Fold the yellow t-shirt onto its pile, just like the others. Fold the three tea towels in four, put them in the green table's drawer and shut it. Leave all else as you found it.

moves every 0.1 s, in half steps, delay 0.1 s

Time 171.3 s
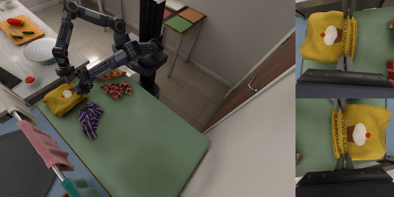C558 R368719410498594466437472428007e378634502 L394719387455589505563528572006e488629403

hold
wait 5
R507504510501500497520 L508504507502500499520
R514508517504500495528 L515508515504500495528
R521504525510500493500 L524504523508500493500
R526496531511500492532e496502509 L528496530510500490528
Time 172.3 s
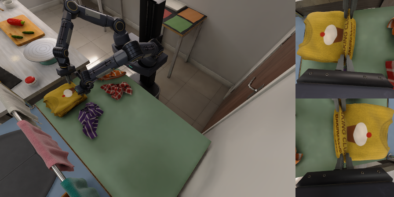C558 R370720412500595468436475427014e378634503 L396720389457590507564525573017e488629403

R529488532512500489500e497500511 L529488532512500489500
R529482532512500489508 L527484533512500489505
R524474523510500490500 L523478526511500492500
R518468517510500493506 L518470520510500493506
R510462510506500494500 L511462512506500494500
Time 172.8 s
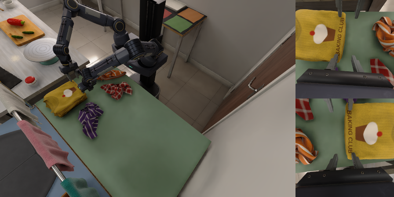C558 R376715420509597478434489425049e379632506 L403715396465592517565511575049e491625404

R507458508503500496506 L506460506503500496505
R505456504 L504458503502500499500
R505458504502500499506 L505458504502500499506
R504458503502502499500 L505458502504500498500
R499460503504508498503 L504458500501500497504
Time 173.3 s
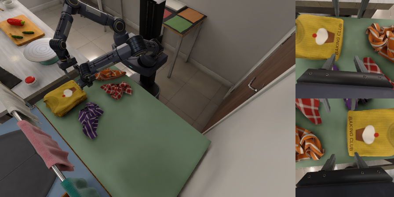C558 R377706421511597480434492425061e381627508 L404706397467592519565508575060e493621406

R495462503502520499500 L507462492500492496500
R492464502500530500504 L508464485497484495504
R492464502500536500500 L511464478494480494500
R492466502500538500504 L510466476494480494504
R490466503502538499500 L510464476494480494500
